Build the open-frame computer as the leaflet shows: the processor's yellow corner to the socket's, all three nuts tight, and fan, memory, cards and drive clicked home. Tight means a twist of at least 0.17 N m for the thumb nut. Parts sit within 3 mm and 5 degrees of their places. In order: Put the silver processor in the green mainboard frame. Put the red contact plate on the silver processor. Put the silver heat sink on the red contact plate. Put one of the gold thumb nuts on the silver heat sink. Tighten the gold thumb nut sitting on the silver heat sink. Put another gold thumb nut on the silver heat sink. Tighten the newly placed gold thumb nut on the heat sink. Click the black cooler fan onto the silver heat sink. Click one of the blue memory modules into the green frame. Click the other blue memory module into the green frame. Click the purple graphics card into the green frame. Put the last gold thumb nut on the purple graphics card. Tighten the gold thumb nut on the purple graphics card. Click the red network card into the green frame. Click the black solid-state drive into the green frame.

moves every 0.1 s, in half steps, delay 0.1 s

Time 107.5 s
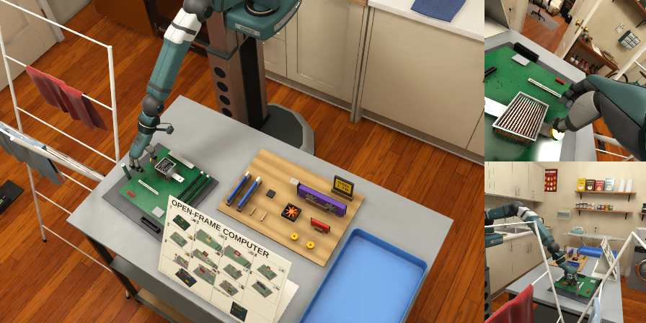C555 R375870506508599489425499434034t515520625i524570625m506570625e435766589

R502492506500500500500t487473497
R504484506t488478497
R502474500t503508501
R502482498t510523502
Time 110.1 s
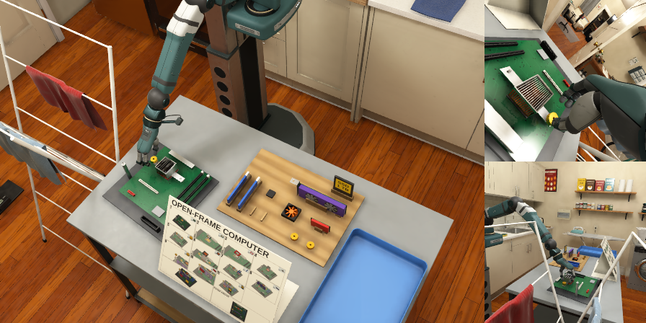C555 R379868513488599504452497412034t515522624i524572625m506572625e438758591

R508502510508482512500
R508502512508482510500
R506508508506486508500
R504518506504490506500
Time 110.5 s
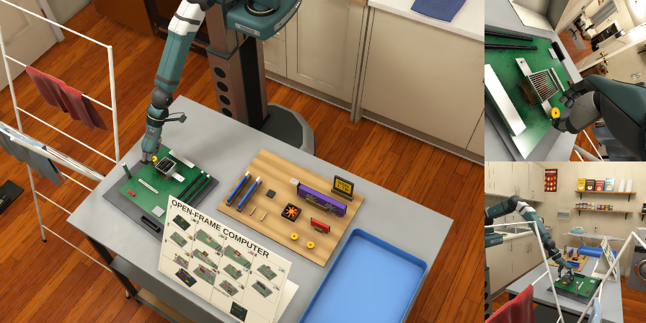C555 R381868515479597508464499407034t515522624i524572625m506572625e439757591

R502526502
R502528500
R500518500
hold
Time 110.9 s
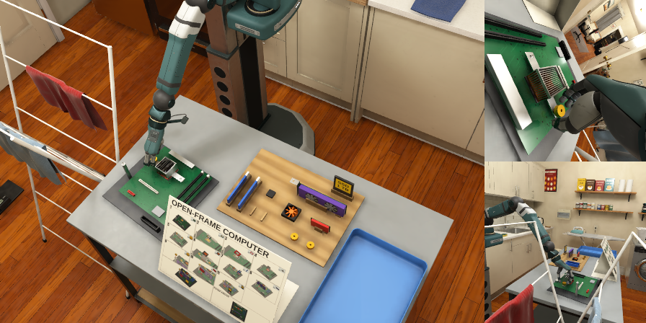C555 R381873516477597508467500406034t515522624i524572625m506572625e438760590

R500500500
hold
Rt500505500i500495500m500496500
hold
Ri500494500m500496500
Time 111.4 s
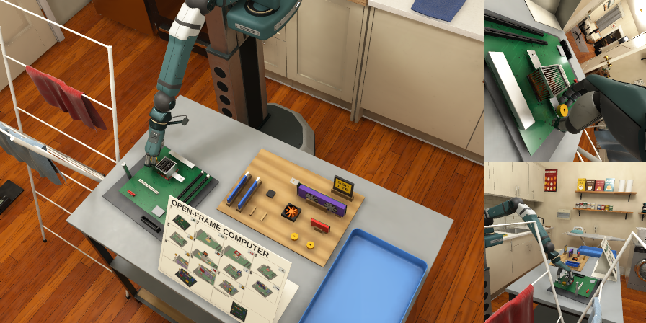C555 R381874516477597508467500406028t515526624i524568626m506569625e438760590

Rt500504500i500494500m500496500
Ri500494500m501500500
Rt500504500i500500499m500501500
Rt500504500
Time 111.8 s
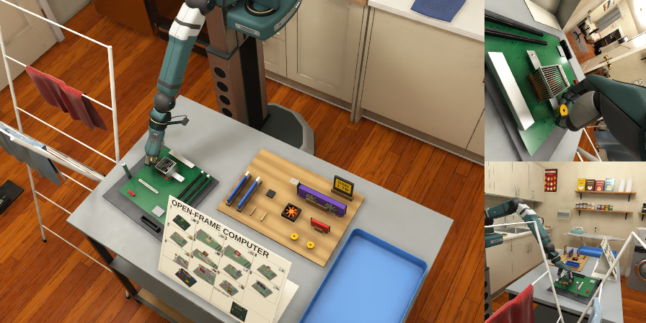C555 R381873515477597508467500406022t515529624i524565626m507568625e438760590

Ri500500499
Rt500504500
Rt501504499i499498500m500497499
Rt501513495i499493498m500493497
Rt502522492i498488497m500489496
R500500500500502498500t502523491i498486496m500488496
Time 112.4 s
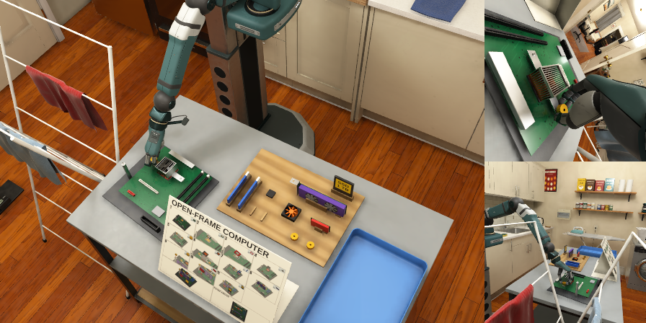C555 R381874516477597508467500406018t515534624i524566625m506567625e438760590

R498498500498508494500
R498500500496516488500m499489496
R496500502494524484500
R496500502491528480500
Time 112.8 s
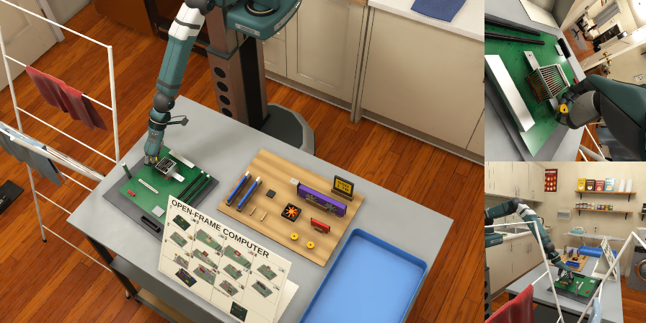C555 R381874516485599507457500410017t515534624i523565625m506567625e437761590

R494502502489530480500
R494502504488530482500
R494502506488532482500
R494502506488532482500t506523491i498490496
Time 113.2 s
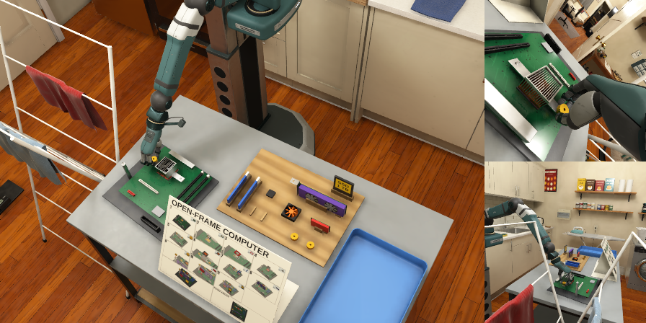C555 R381874515497600502441499419016t512534624i524563625m506567625e436761591

R494502506486530484500
R494502506486528486500
R496502506488524488500
R496502506490520490500
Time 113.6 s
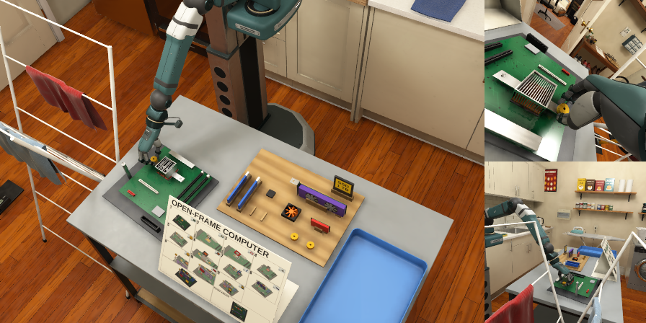C555 R381874516508599490425500434015t510535623i524563625m506567625e436761591

R496502506494512494500t510522492i498489497m500488496
hold
hold
hold
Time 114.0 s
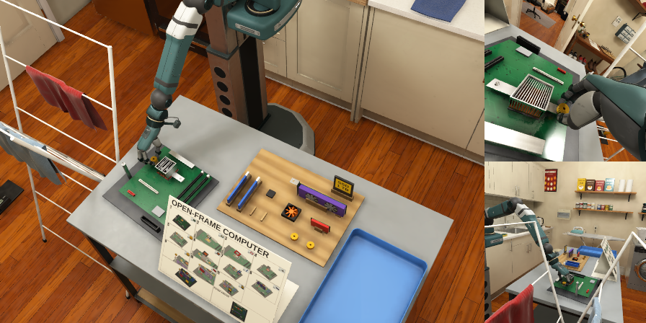C555 R381874516510599487422500438015t511535623i525563625m507567625e436761592

R496502506496508496500t511522491i497489496m499487495
R494502508492514492500
R494502510492516492500
R494502510492514494500t512522491
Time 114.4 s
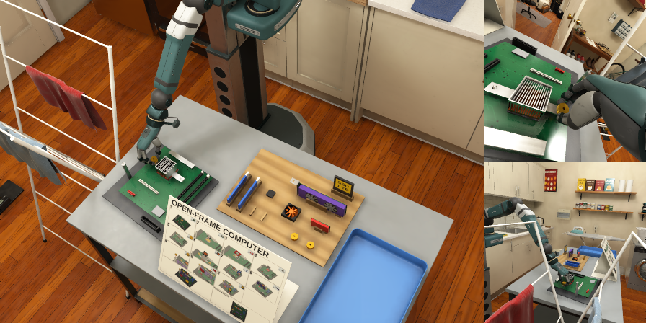C555 R381874516512598482417500444015t511535623i525564625m507568625e435760592

R494502508494510496500
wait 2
Rt510517494i497490497m498490497
Rt503506498i499497499m499496499
Rt500499500i500501500m500501500
Rt500497500i500503500m501503500
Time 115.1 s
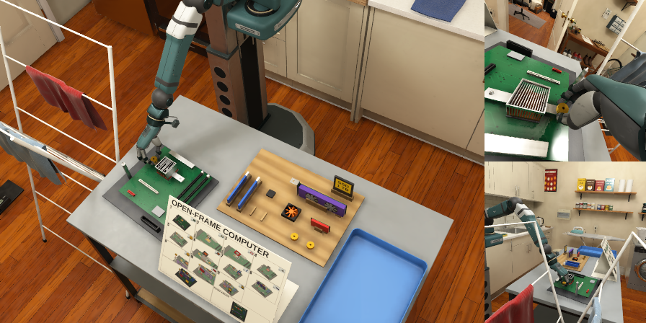C555 R381874516513597479416499446017t511534623i525565626m506568625e435760592

R496502506t500495500i500504500m501505500
Rt502488500i499507499m500507500
Rt503490501i498506499m499502500
Ri499503500
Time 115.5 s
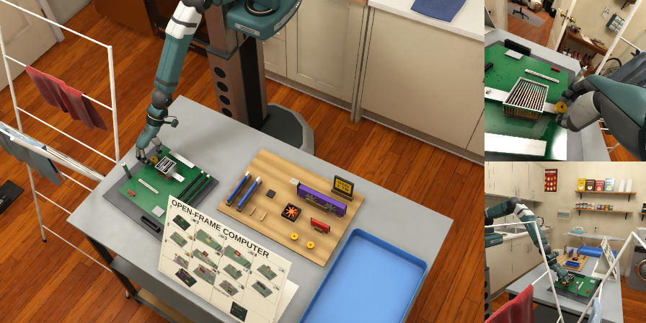C555 R380874517513597479415500447034t513524624i524573625m507574625e435760592

hold
Rt501499500i500499500
Ri500499500
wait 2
R502498498504492504500t501502500i500499500m500499500
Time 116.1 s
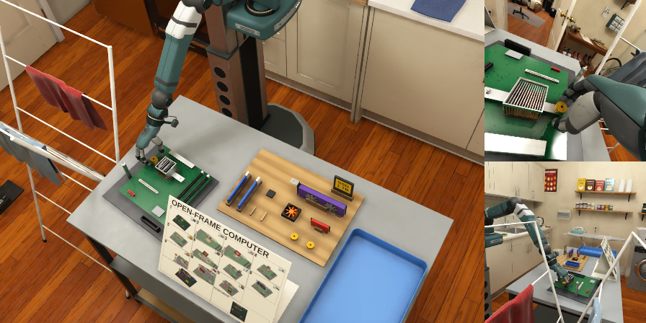C555 R380874517513597479415500447036t515522624i524573625m506573625e435760592

R502498498508482510500t501511498i499495499m500495499
R502498496512476514500t501504500i500498500m500498500
R502500496514472516500t501512498i499494499m500494499
R504498496514470518500t499495501i500501501m500501501
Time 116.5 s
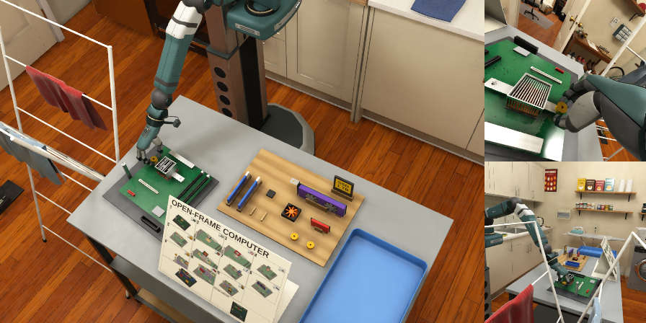C555 R380874516507599489424498435025t516529623i523569625m506569624e435760592

R506498496514470518500
R506498496514470518500
R504498496514470518500
R504500496514470518500
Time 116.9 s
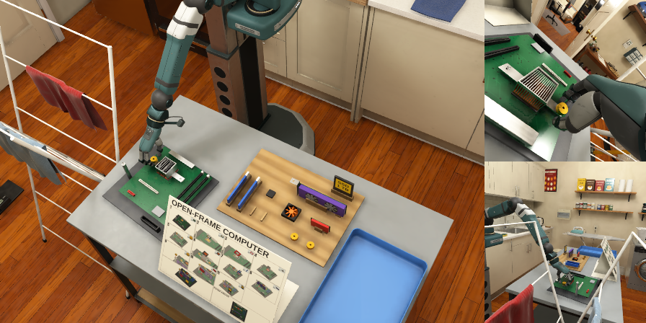C555 R380874516494600500443497418032t515524624i523571626m506570625e436760591

R506500496512470518500
R506498498512472518500
R504498498512472516500
R502500498510476514500
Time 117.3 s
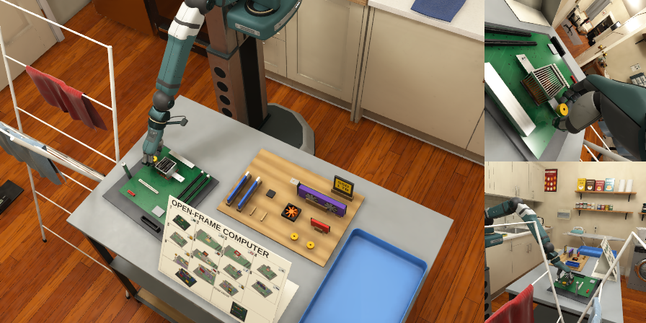C555 R381873516482598506459498409032t515523624i523571626m506570625e437760590

R502500498508482510500
R502500498504490506500
hold
hold
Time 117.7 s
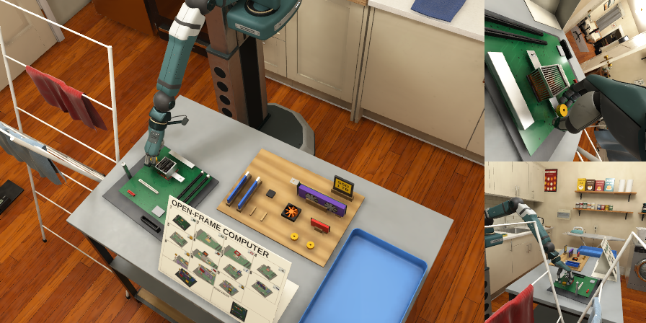C555 R381874515477597508467500406032t515523624i523571626m506570625e438760590

Rt500505500i500494500m500495500
hold
Ri500493500m500495500
Rt500504500i500493499m500500499
Ri500498499m500500499
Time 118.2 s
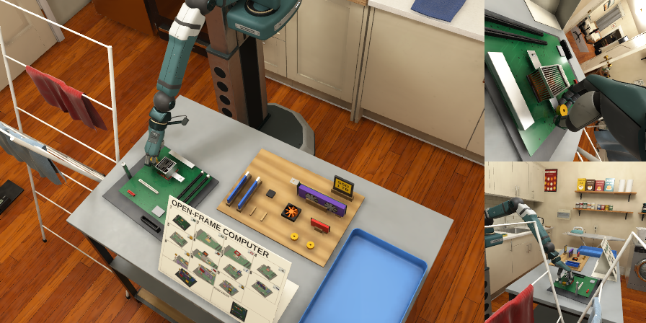C555 R381873515477597508467500406022t515528624i524565626m506567626e438760590

Rt500503500i500499499
Ri500495499m500498500
Rt501513496i499489497m500493498
Rt503523491i498484495m500488495
R502500502t503526490i497483494m499488495
Rt502525490i497482494m499488495
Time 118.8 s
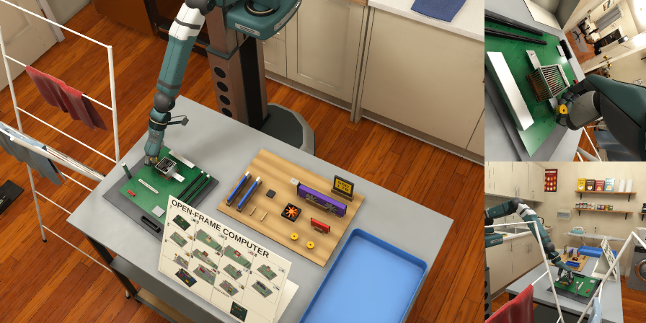C555 R381874515477597508466500406017t516533624i524565626m507565625e438760590

R500500502498508494500
R498500502496516488500
R496500502494524482500
R494500504491528480500
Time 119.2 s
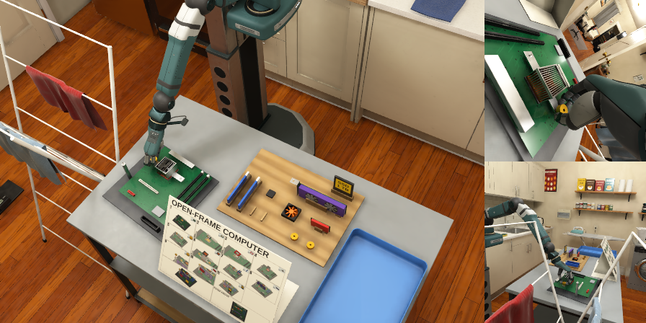C555 R381874515484599507457500410016t515533624i524563626m506565624e437761590

R494500506489532480500
R494502506489532480500
R492502508487532480500
R492502510488532482500
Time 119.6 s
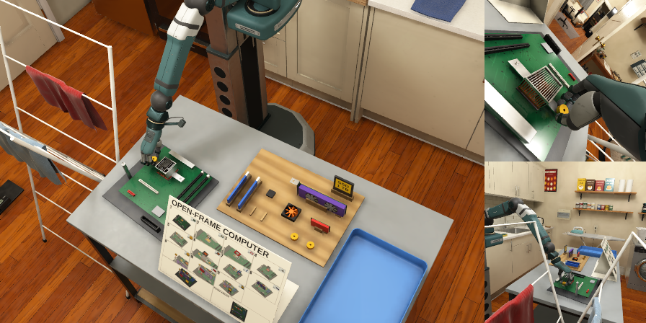C555 R381874515497600502441500419015t512533623i524561625m506566624e436761591

R492502512486532482500
R492502512486532484500
R492502514484532484500t508523491m500486495
R494502514484530486500
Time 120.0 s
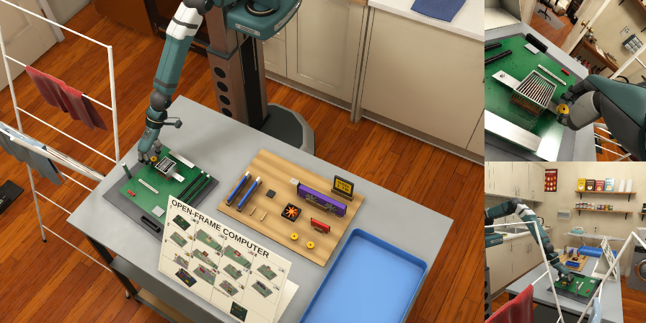C555 R380874516508599489424500435015t511534623i525562626m506566625e436761592

R494502514486526488500
R494502514490520490500t510523491
R496502512494512494500
R496502512
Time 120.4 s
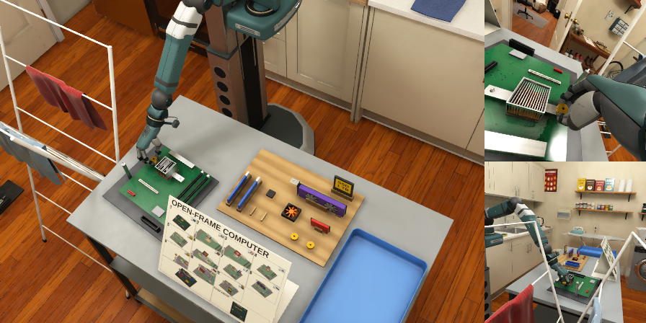C555 R380874516512597480416500445015t511534623i525563626m507566625e435760592

hold
Rt511523491i496483494
Rt509517494i497487496m498489496
Rt503506499i499496499m499496499
Rt499499500i500501500m500501500
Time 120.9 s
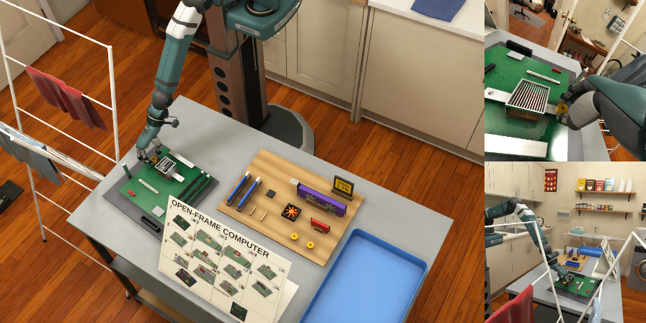C555 R380874516512597480416499446015t512534623i526563626m506566625e435760592

Rt499497500i499503499m501503500
R496502508500502498500t499495500i499504499m501505500
Rt502489501i499507499m500509500
Rt503491501i498506499m500504500
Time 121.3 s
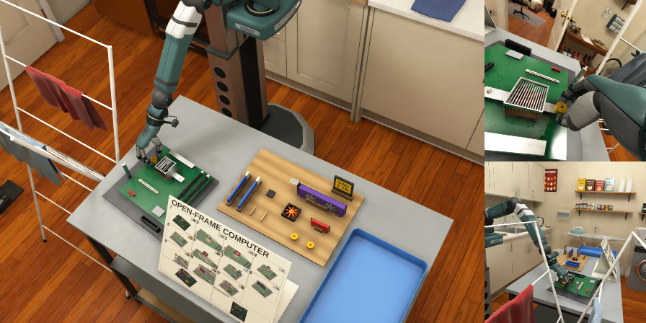C555 R380874517513597480415500447027t511529623i526570626m507572625e435760592

Ri498504499m499500500
Rt502497500i499500500
Ri499498500
hold
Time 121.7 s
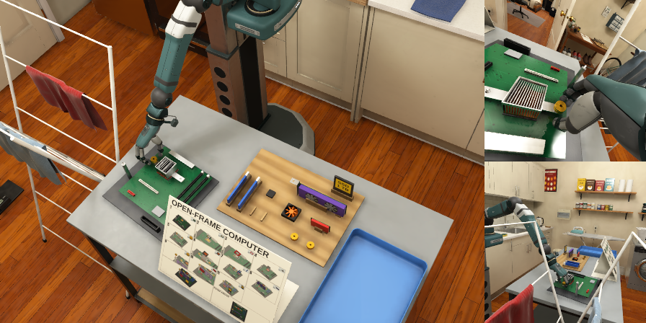C555 R380874517513597480415500447035t515522624i524572625m506572625e435760593

Ri500499500
hold
R500496500
R500478500
R502456498
R508440490500496502500
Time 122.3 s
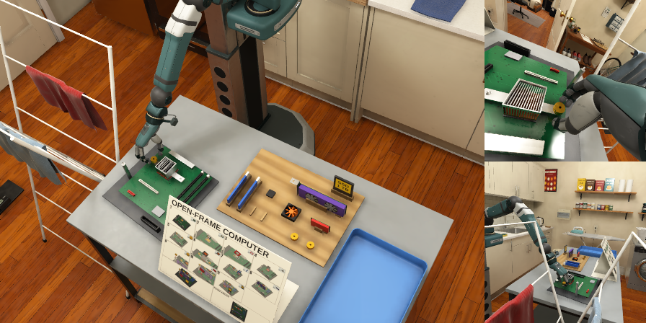C555 R380868517513597479415500447035t515522624i524572625m506572625e436757593

R519440475502490502500
R543460449506480504500
R564484424508472506500
R578498414508466508500
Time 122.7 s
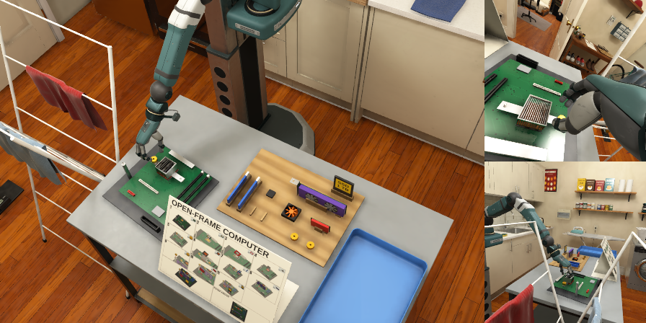C555 R387861508512598485422500437035t515522624i524572625m506572625e441754591

R582500414508466510500
R586500418508466510500
R590500420506466510500
R594500423506466510500
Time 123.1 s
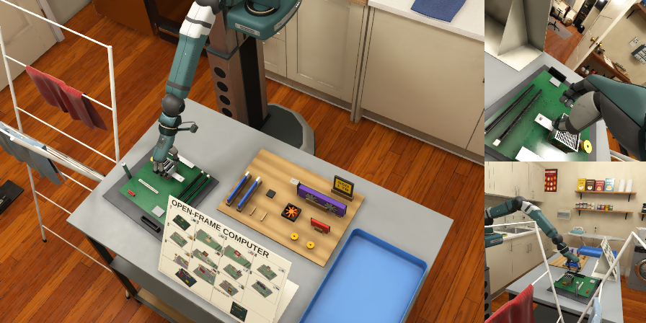C555 R404862492508599493440499420035t515522624i524572625m506572625e448759584

R594500427506466510500
R594500431506468508500
R592500436504470508500
R581498448502474508500
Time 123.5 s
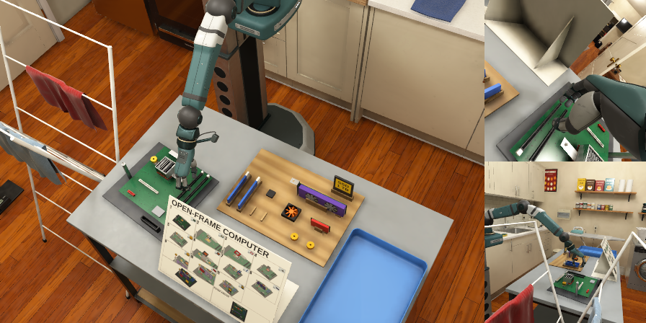C555 R422862478503600499460500408035t515522624i524572625m506572625e457765577

R563500462502480506500
R535498479
R516500494500496500500
hold
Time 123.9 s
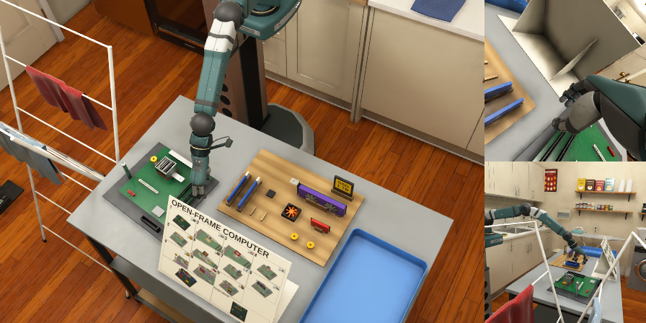C555 R431862473500600500469500405035t515522624i524572625m506572625e460767575

R502500500500500500500
hold
hold
hold
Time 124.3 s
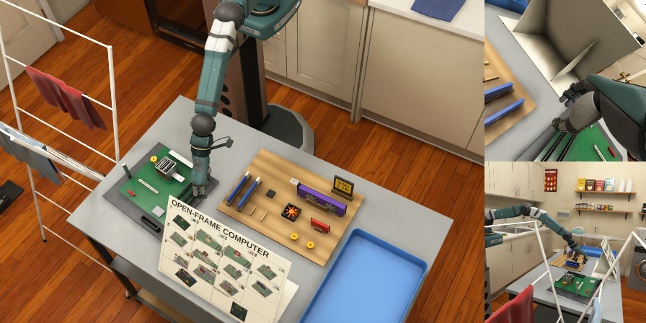C555 R431862473500600500469500405035t515522624i524572625m506572625e461767575

B506500500
B517500500
B530500500
B541500500
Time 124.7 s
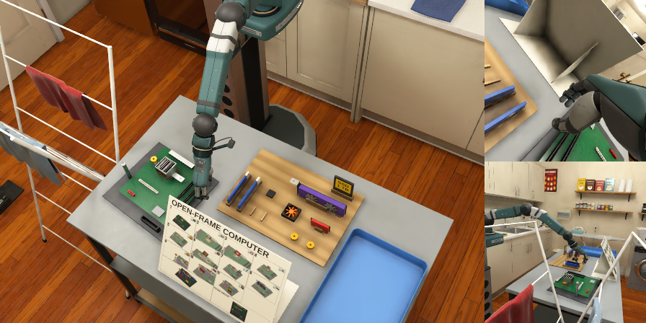C555 R436862469500600500469500405035t515522624i524572625m506572625e466767572

B551500501
B559500501
B566500501
B569500500
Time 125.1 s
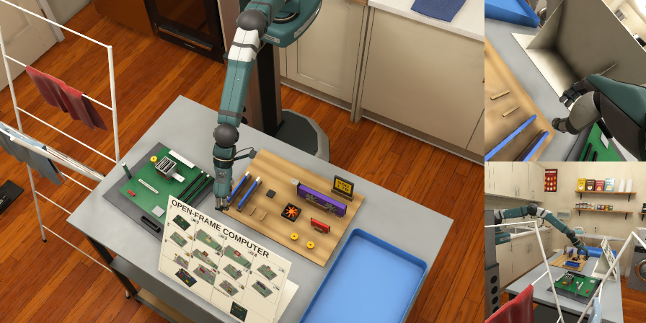C555 R456862457500600500469500405035t515522624i524572625m506572625e485767559

B570500501
B568500501
B564500501
B558500500
